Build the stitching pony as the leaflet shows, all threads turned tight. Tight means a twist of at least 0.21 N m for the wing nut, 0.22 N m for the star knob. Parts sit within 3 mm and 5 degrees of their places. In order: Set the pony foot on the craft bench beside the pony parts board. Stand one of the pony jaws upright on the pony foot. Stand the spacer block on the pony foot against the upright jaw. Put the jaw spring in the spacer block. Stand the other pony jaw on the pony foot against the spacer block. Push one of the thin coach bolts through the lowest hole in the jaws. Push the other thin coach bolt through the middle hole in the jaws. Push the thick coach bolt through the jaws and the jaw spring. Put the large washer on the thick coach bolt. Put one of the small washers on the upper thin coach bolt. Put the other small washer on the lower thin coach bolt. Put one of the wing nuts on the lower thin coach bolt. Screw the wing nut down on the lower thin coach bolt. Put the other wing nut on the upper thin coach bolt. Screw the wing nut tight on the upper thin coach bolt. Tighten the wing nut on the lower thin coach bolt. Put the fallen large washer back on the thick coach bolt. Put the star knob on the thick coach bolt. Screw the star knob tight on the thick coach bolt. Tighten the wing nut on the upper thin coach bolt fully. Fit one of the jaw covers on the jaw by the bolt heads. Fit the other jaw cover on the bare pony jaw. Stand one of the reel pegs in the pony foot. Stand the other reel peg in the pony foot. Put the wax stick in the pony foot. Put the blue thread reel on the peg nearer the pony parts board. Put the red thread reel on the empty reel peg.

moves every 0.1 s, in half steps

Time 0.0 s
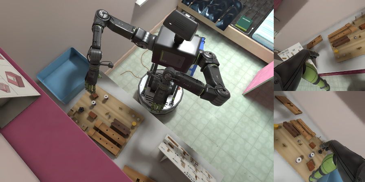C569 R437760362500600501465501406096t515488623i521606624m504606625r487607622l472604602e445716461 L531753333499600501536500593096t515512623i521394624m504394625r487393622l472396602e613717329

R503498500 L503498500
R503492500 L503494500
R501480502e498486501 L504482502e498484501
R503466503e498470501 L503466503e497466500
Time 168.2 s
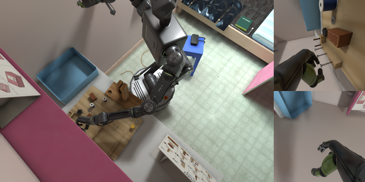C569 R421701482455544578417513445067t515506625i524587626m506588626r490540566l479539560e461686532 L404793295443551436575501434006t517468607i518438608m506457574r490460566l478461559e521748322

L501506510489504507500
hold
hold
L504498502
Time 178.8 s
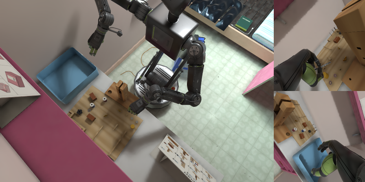C569 R436738413470595514459500409067t515506625i524587626m506588626r490540566l479539560e442692503 L496776324480597484581525553000t518464606i519448608m507456565r490457557l478459552e595769343

R501590455475492496500e483542493 L495550561526478511500
R500592454474494497500e482544488 L497556557525478509500
R500594454474494497500e481546481 L498562554525478509500
R500592454473494499500e481550476 L501564548522478510500
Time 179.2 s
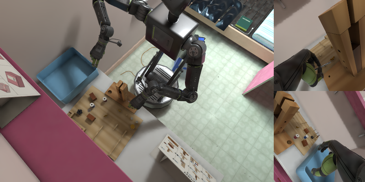C569 R436759403474596495462485409067t515506625i524587626m506588626r490540566l479539560e438700500 L495789337475597498569519570000t518464606i519448608m507456565r490457557l478459552e594780353

R502592454470496502500e481558472 L505566546522478510500
R506594455466498504500e482572470 L506556535519480508500
R509592457465498506500e484578466 L507542524513486505500
R517584464465500506500 L505522512506492501500
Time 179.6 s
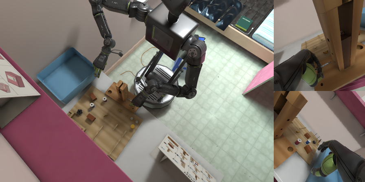C569 R437779393472592474464464414067t515506625i524587626m506588626r490540566l479539560e434715494 L496801345469595508557512581000t518464606i519448608m507456565r490457557l478459552e597787363

R526574473462504507500
R538558484461506509500
R548542494463508510500
R562522506463510510500e509572471
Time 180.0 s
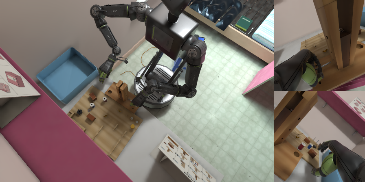C569 R444793388465581452464441428067t515506625i524587626m506588626r490540566l479539560e434733488 L496802345470595508556511582000t518464606i519448608m507456565r490457557l478459552e597787364

R570506517466510509500e512566473
R567496523471508507500e514556478
R555492520479508505500
R532492513489506503500 L502498501
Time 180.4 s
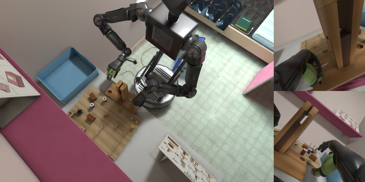C569 R457793392458567439463426444067t515506625i524587626m506588626r490540566l479539560e437745483 L496802345470595508556511582000t518464606i519448608m507456565r490457557l478459552e597787364

R510496503496502503500
hold
hold
hold
hold
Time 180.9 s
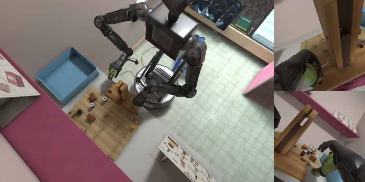C569 R458792392457566438463424446067t515506625i524587626m506588626r490540566l479539560e438747482 L496802345470595508556511582000t518464606i519448608m507456565r490457557l478459552e597787364

L499498502503500506500t499495497
L495498504506500510500
L493500505505500507500
L492500507503500504500
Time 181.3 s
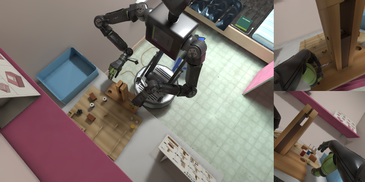C569 R458792392457566438463425446067t515506625i524587626m506588626r490540566l479539560e438747482 L494802346465593511555511583000t517463606i519448608m507456565r490457557l478459552e597788365

L494498506
hold
hold
hold
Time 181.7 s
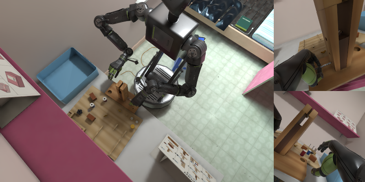C569 R458792392457566438463425446067t515506625i524587626m506588626r490540566l479539560e438747482 L494802346465593511555511583000t517463606i519447608m507456565r490457557l478459552e597788365

L500498500501498503500
L499498502503494504500
L498498504
L495496504
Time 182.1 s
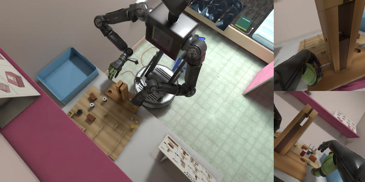C569 R458792392457566438463425446067t515506625i524587626m506588626r490540566l479539560e438747482 L493802347463592511553511584000t517463606i519447608m507456565r490457557l478459552e596789366

L495498504
L494498506
L494498506
L494498506
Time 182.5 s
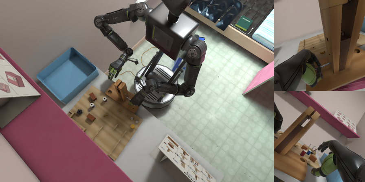C569 R458792392457566438463425446067t515506625i524587626m506588626r490540566l479539560e438747482 L492802347463592511553511584000t516463606i519447608m507456565r490457557l478459552e595789367

Lt502497499
hold
hold
hold
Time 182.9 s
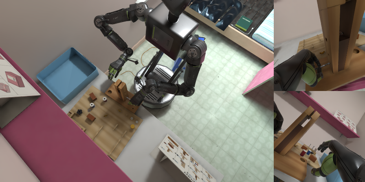C569 R458792392457566438463425446067t515506625i524587626m506588626r490540566l479539560e438747482 L491802348463592511553511584000t517463606i519447608m507456565r490457557l478459552e594789367

L508496498
L515496492
L520498488
L517498489
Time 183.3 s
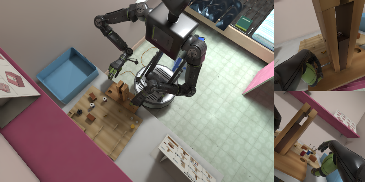C569 R458792392457566438463425446067t515506625i524587626m506588626r490540566l479539560e438747482 L494802346463592511553511584000t517463606i519448608m507456565r490457557l478459552e597789366

L513496493
Lt500498499i500502499m500500501r500501501l500500501
Lm500500502r500501502
Ll501500502
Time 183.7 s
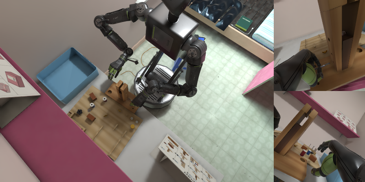C569 R458792392457566438463425446067t515506625i524587626m506588626r490540566l479539560e438747482 L495802346463592511553511584000t517463606i519448608m507456566r490458559l478459553e598788366

Lm500500502r500500502
hold
hold
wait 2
L499500502497498496500
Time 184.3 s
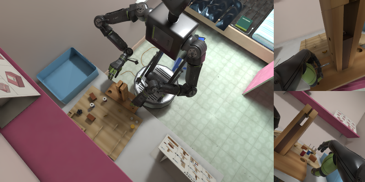C569 R458792392457566438463425446067t515506625i524587626m506588626r490540566l479539560e438747482 L495802346463592511553511584000t517463606i519448608m507456567r490458560l479459554e598788366

L496500503496496495500
L494500503496496495500
L494500503497496494500
L494498506
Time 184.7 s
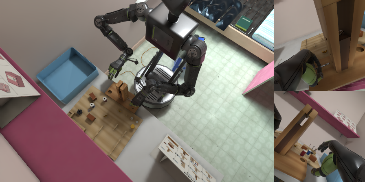C569 R458792392457566438463425446067t515506625i524587626m506588626r490540566l479539560e438747482 L494803346467594508551511585000t517463606i519448608m507456567r490458560l479459554e594789367

L494498506
L498498504
hold
L502498501
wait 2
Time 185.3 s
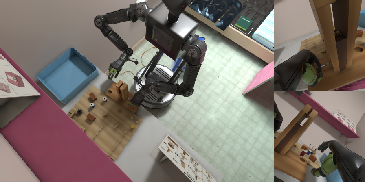C569 R458792392457566438463425446067t515506625i524587626m506588626r490540566l479539560e438747482 L493803347467594507551511586000t517463606i519448608m507456567r490458560l479459554e593789367

L499498502
L498498504
L497498505497498501500
L495498504
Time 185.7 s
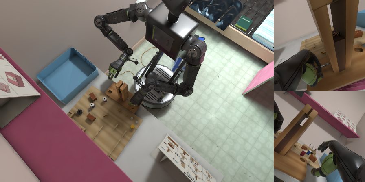C569 R458792392457566438463425446067t515506625i524587626m506588626r490540566l479539560e438747482 L492803347467594506550512586000t517463606i519448608m507456567r490458560l479459554e592789368

L494498506500500500500
L494498506e494498494
L495498504
L496496503
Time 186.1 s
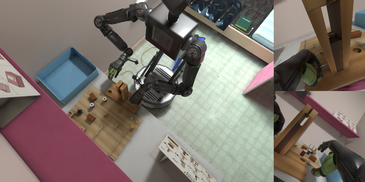C569 R458792392457566438463425446067t515506625i524587626m506588626r490540566l479539560e438747482 L490803348467594506550511586000t517463606i519448608m507456567r490458560l479459554e591789367

L498496504
hold
hold
L494498508
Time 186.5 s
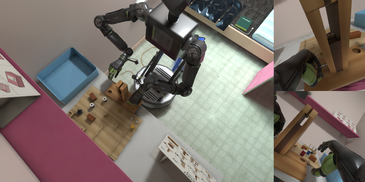C569 R458792392457566438463425446067t515506625i524587626m506588626r490540566l479539560e438747482 L490803349467594506550512586000t517463606i519448608m507456567r490458560l479459554e590789367

L485498515
L487498511
hold
hold
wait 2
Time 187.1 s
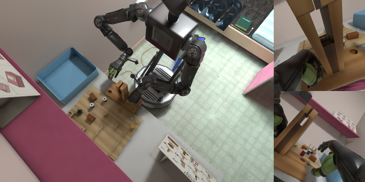C569 R458792392457566438463425446067t515506625i524587626m506588626r490540566l479539560e438747482 L487803351467594506550511586000t517463606i519448608m507456567r490458560l479459554e587790368

Lt501498499i500503498m500500501l500501501
hold
L504498500
hold
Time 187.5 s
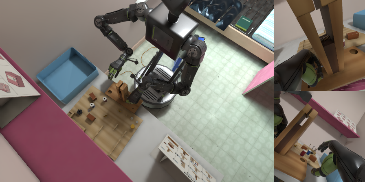C569 R458792392457566438463425446067t515506625i524587626m506588626r490540566l479539560e438747482 L488803351467594506550512586000t517463606i519448608m507456568r490458560l479460555e588790368

hold
hold
Lt500499500i500501499
Lt499500500i500501500
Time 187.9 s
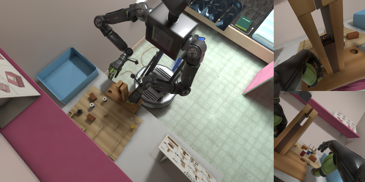C569 R458792392457566438463425446067t515506625i524587626m506588626r490540566l479539560e438747482 L488803351467594506550512586000t517463606i519448608m507456568r490458560l479460555e588790368

Lt500502500i500498500
Lt500505500i499495500
Lt500509500i498488500m500500502r500501501l500500501
Lt501506501i499490500m500501503r500501503l500500502
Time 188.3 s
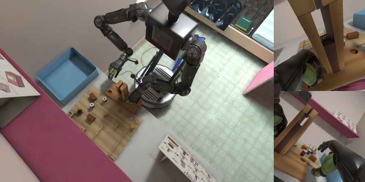C569 R458792392457566438463425446067t515506625i524587626m506588626r490540566l479539560e438747482 L488803351467594506550512586007t517470606i518440608m507456569r490459561l478460555e588790368

Lt500502500m500501504r500502503l500500503
Lm499500504r500501503l500500502
L504490500l500500502
L507478499r500500502
